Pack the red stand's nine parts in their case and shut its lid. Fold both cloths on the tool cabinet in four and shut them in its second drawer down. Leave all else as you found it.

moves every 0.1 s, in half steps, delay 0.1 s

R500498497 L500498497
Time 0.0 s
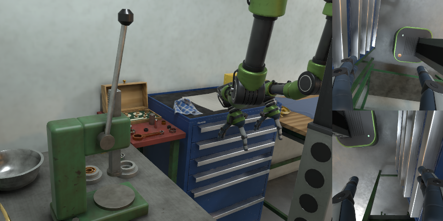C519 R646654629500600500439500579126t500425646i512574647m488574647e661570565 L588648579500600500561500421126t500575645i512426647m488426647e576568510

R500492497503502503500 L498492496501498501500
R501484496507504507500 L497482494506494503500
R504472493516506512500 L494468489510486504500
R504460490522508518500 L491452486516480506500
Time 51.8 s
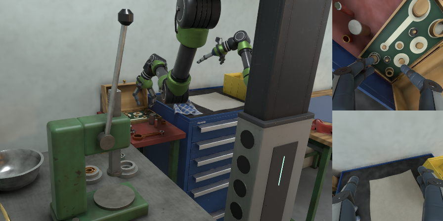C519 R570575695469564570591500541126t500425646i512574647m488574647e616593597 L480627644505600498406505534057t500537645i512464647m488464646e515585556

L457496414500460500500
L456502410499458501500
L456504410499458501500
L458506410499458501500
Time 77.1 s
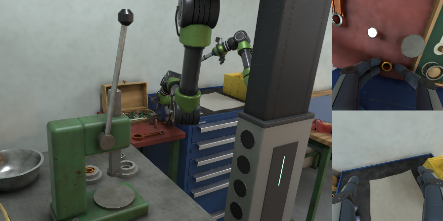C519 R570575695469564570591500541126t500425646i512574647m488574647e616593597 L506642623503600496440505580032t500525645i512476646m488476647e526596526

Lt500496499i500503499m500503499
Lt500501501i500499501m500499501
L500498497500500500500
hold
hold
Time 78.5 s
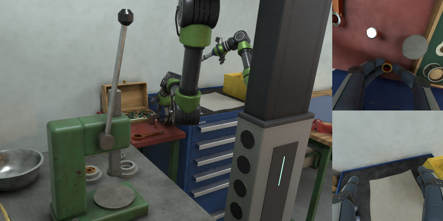C519 R570575695469564570591500541126t500425646i512574647m488574647e616593597 L506643623503600496440505580015t500518646i512486648m488485648e526596526

Lt500488495i500508496m500509496
Lt500490497i500506498m500508497
Li500506498
hold
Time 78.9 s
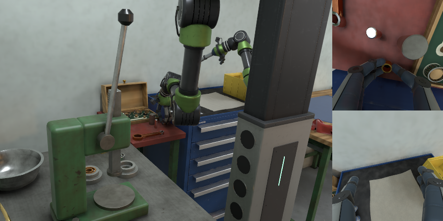C519 R570575695469564570591500541126t500425646i512574647m488574647e616593597 L506643623503600496440505580013t500516645i512487646m488485647e526596526

hold
L501486499
L501468499
L501446499
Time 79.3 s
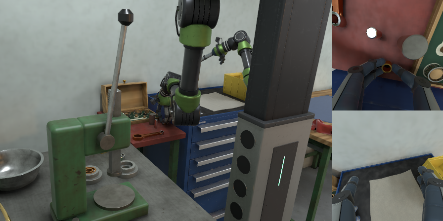C519 R570575695469564570591500541126t500425646i512574647m488574647e616593597 L506643623503600496440505580013t500516645i512487647m488485647e526596526

L499428499
L493422502t500490496i500507497m500509496
L485426508
L469444515500498500500
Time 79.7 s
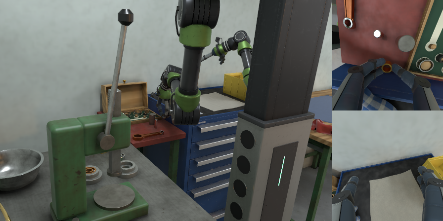C519 R570575695469564570591500541126t500425646i512574647m488574647e616593597 L506633623503600496440505580013t500516645i512487647m488486647e525596528

L454462526500496500500
L439478533500494500500
L428488540500492500500
L424496541
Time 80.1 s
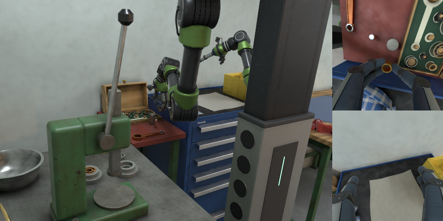C519 R570575695469564570591500541126t500425646i512574647m488574647e616593597 L500626627503600496439505579013t500516645i512487646m488485647e523595534

L421500538500494500500
L419504531500494500500
L417508524499492501500
L414514519501492501500
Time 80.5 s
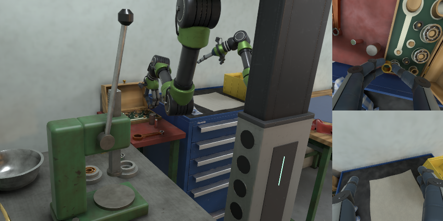C519 R570575695469564570591500541126t500425646i512574647m488574647e616593597 L488626634504600496436506577013t500516645i512487646m488485647e519592542

L414520516501492501500
L424530511
L439538507501496501500
L462542503
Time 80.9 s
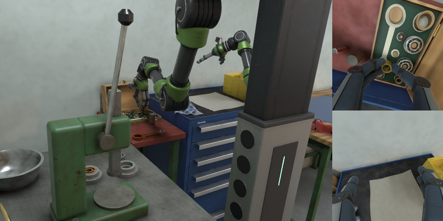C519 R570575695469564570591500541126t500425646i512574647m488574647e616593597 L474629637504600496433506574013t500516645i512487646m488485647e514590547

L480540501
L493528499500498500500
hold
L500506497
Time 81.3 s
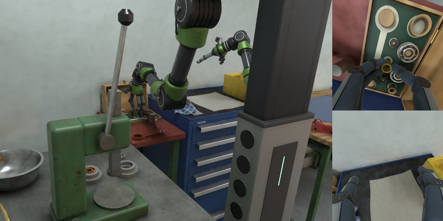C519 R569575695469564570591500541126t500425646i512574647m488574647e616593597 L470636638504600496432506573013t500516645i512487646m488485647e512589548

L500500497501500501500
hold
hold
L501500499
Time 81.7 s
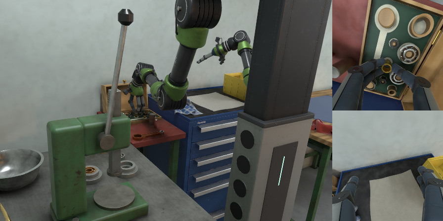C519 R569575695469564570591500541126t500425646i512574647m488574647e616593597 L469637638504600496432505573013t500516645i512487646m488485647e512589548

L501504499
L500506497
L500508497
L500508497
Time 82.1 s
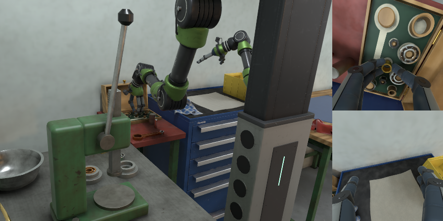C519 R570575695469564570591500541126t500425646i512574647m488574647e616593597 L469637638503600496432505573013t500516645i512487646m488485647e512589548

L500510497
L500510497
L500510497
L500508497
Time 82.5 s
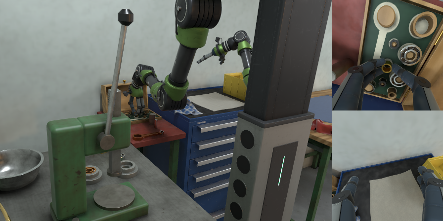C519 R569575695469564570591500541126t500425646i512574647m488574647e616593597 L469639638503600496432505573013t500516645i512487646m488485647e512589547

L500506497
hold
hold
hold
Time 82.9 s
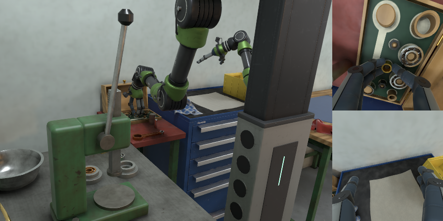C519 R569575695469564570591500541126t500425646i512574647m488574647e616593597 L469640638503600496432505573013t500516645i512487646m488485647e512589547

Lt500493497i500505498m500507497
Lt500498499i500502499m500502499
Lt500501500i500499500m500499500
Lt500502500i500498500m500498500
Lt500503500i500497500m500497500
Lt500504500i500496500m500496500
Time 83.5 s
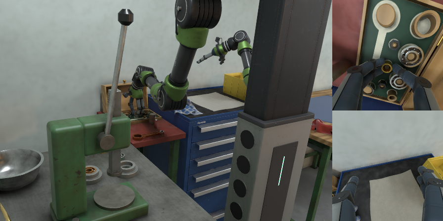C519 R569575695469564570591500541126t500425646i512574647m488574647e616593597 L469640638503600496432505573016t500518645i512485647m488484647e512589547

Lt500503500
Lt500501500i500496500
hold
Lm500499500
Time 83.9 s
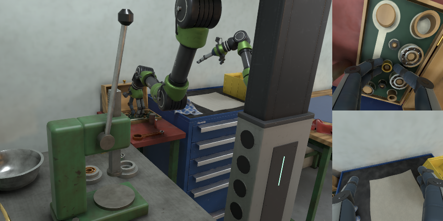C519 R570575695469564570591500541126t500425646i512574647m488574647e616593597 L469640638503600496432505573023t500521645i512481647m488480647e512589547

Lt500501500
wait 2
L501482499t500502500i500498500m500498500
L501466496
L505450488i500498500
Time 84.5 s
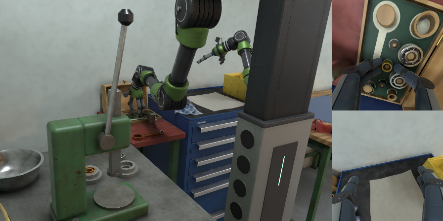C519 R569575695469564570591500541126t500425646i512574647m488574647e616593597 L469639638503600496432505573027t500523645i512479647m488479647e512589547

L510444474500502500500
L519456450500504500500
L530472427499506499500
L536488411499506499500
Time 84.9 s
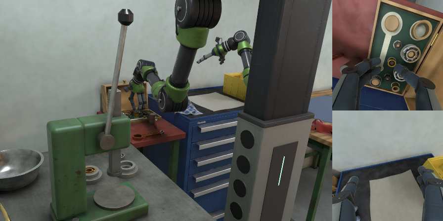C519 R569575695469564570591500541126t500425646i512574647m488574647e616593597 L471632634503600497433505574029t500524645i512477647m488477647e513590545

L540496404500508500500
L540500401500508500500
L540500401500508500500
L540502401499506499500
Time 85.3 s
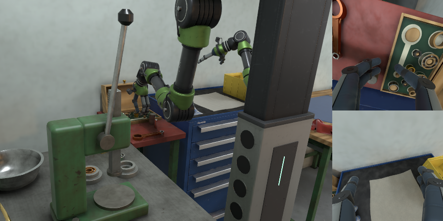C519 R570575695469564570591500541126t500425646i512574647m488574647e616593597 L477631619503600497436504576029t500524645i512477647m488477647e519595532

L540502401499506499500
L539502399499508499500
L539502399500508500500
L541502399500508500500
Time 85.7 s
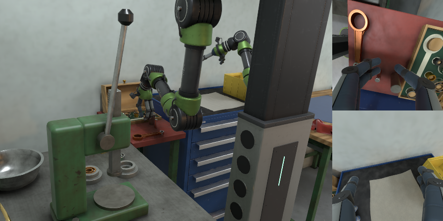C519 R569575695469564570591500541126t500425646i512574647m488574647e616593597 L483631603503600496439505579029t500524645i512477647m488477647e525597517

L540504401500508500500
L539512408499506499500
L532522421499506499500
L523532445
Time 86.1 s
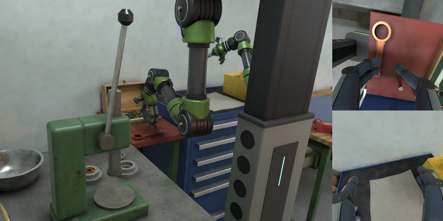C519 R570575695469564570591500541126t500425646i512574647m488574647e616593597 L489632588503600496442505581029t500524645i512477647m488477647e532597501

L513538468
L505530486
hold
hold
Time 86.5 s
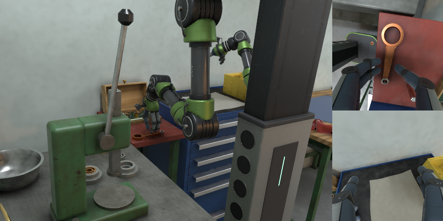C519 R569575695469564570591500541126t500425646i512574647m488574647e616593597 L491638583503600496443505582029t500524645i512477647m488477647e536596493

hold
hold
hold
L500508497
L500514497
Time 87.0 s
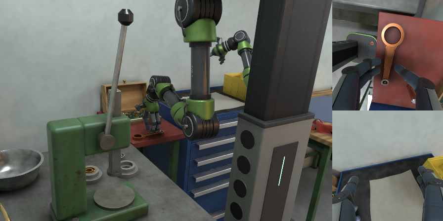C519 R569575695469564570591500541126t500425646i512574647m488574647e616593597 L491638582503600496443505582029t500524645i512477647m488477647e536596493

L500520497
L501522499
L501522499
L500522497
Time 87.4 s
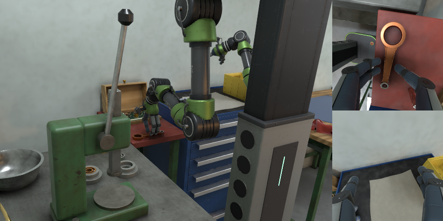C519 R569575695469564570591500541126t500425646i512574647m488574647e616593597 L491641582503600496443506582029t500524645i512477647m488477647e536595493

L500516497
hold
hold
Lt500501501
hold
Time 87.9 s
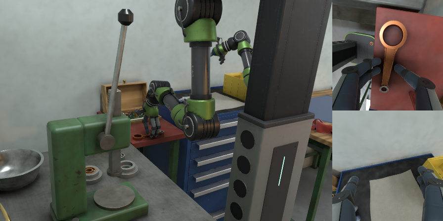C519 R570575695469564570591500541126t500425646i512574647m488574647e616593597 L491644582503600496443505582029t500523645i512477647m488477647e536595492

hold
Lt500496501i500505500m500506500
hold
Lt500495500i500505500
Lt500494500i500505500m500506500
Lt500494500i500505500m500506500
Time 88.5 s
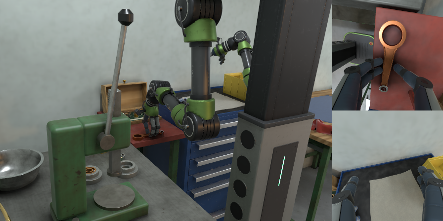C519 R569575695469564570591500541126t500425646i512574647m488574647e616593597 L491643583503600496443505582022t500521646i512482647m488482647e536595492

Lt500494500i500505500m500501500
Lt500499500i500505500
Lt500491497i500506498m500508497
Lt500482492i500513494m500515494
Lt500476488i500518492m500520492
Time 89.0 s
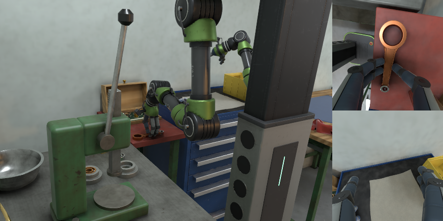C519 R570575695469564570591500541126t500425646i512574647m488574647e616593597 L491643583503600496443505582015t500517646i512485647m488485647e536595492

Li500517492
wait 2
L500492497
L500480497
L501462499
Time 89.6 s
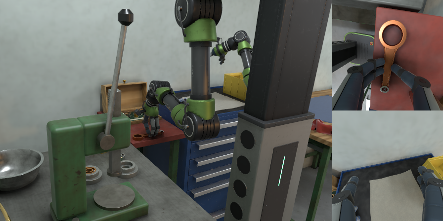C519 R570575695469564570591500541126t500425646i512574647m488574647e616593597 L491644582503600496443505582012t500516645i512486646m488486647e536595492

L501446499
L501436499
L500434500
L497438503
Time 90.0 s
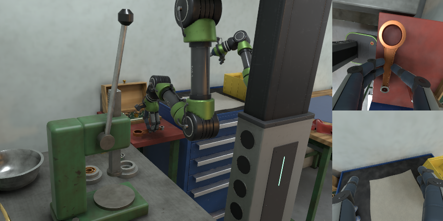C519 R569575695469564570591500541126t500425646i512574647m488574647e616593597 L491637582503600496443505582012t500515645i512486646m488486647e536596493

L495446509
L489456517
L485466527
L479478538
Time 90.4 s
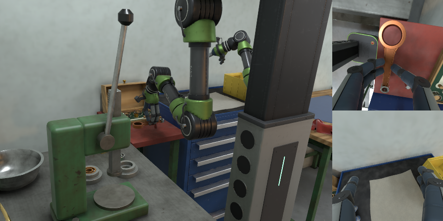C519 R569575695469564570591500541126t500425646i512574647m488574647e616593597 L491628584503600496443505582012t500515645i512486646m488486647e534596497

L475488548
L471494552
L471496555
L471496555
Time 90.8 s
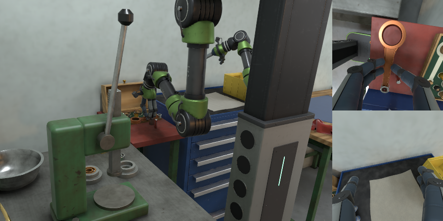C519 R569575695469564570591500541126t500425646i512574647m488574647e616593597 L487626591503600495443506582012t500515645i512486646m488486647e530597505

L471496555i500518492
L468498555
L468498555
L468498555
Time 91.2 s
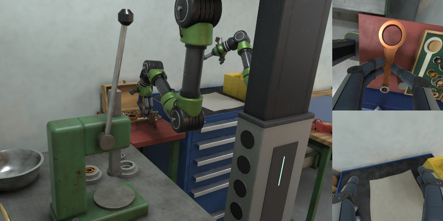C519 R569575695469564570591500541126t500425646i512574647m488574647e616593597 L482625600504600495443506582012t500515645i512486646m488486647e526598515

L470498556
L470498556
L471498555
L469496554
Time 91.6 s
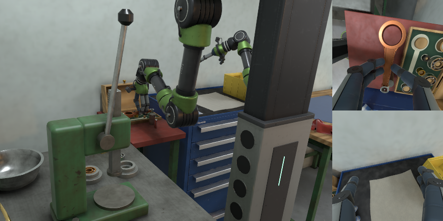C519 R569575695469564570591500541126t500425646i512574647m488574647e616593597 L477626609504600495443506582012t500515645i512486646m488486647e521597524

L469498554
L468500555
L471506555
L474516549
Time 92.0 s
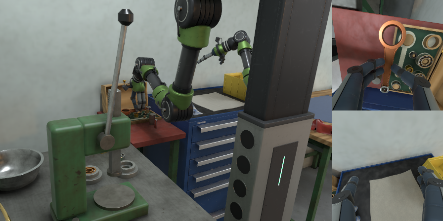C519 R569575695469564570591500541126t500425646i512574647m488574647e616593597 L472626618504600495443506582012t500515645i512486646m488486647e517595532

L479526540500502503500
L486536530
L491544522501502501500
L496544510t500479490i500519491m500519492
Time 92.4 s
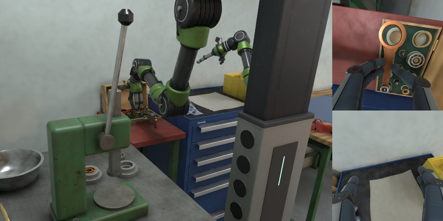C519 R569575695469564570591500541126t500425646i512574647m488574647e616593597 L468630626503600495444506582012t500515645i512486646m488486647e514593538

L499538504
L500524500
hold
hold
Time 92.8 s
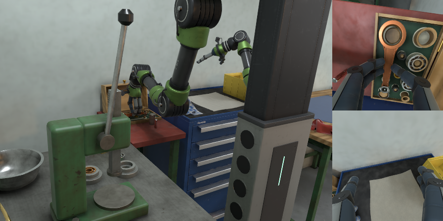C519 R569575695469564570591500541126t500425646i512574647m488574647e616593597 L468636628503600495444506583012t500515645i512486646m488486647e514593539

hold
hold
L500498497500502500500
hold
L500500497497502500500
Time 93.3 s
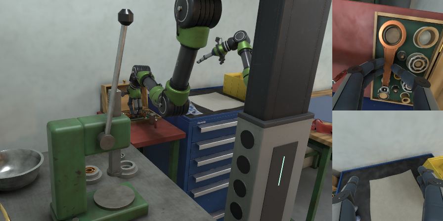C519 R569575695469564570591500541126t500425646i512574647m488574647e616593597 L468637628503600496444505583012t500515645i512486646m488486647e514593538

L499502499
L500504500
L500506500497500500500
L501506499
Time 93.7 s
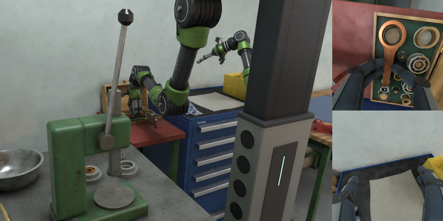C519 R569575695469564570591500541126t500425646i512574647m488574647e616593597 L468638628503600494445506583012t500515645i512486646m488486647e514592539

L501506499
L500506497
L500508497
L500508497
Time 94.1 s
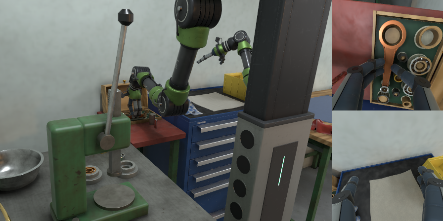C519 R569575695469564570591500541126t500425646i512574647m488574647e616593597 L468639628503600493445507583012t500515645i512486646m488486647e514592539

hold
hold
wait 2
L501500499t500489496i500510496m500510496
Lt500501500i500501500m500501500
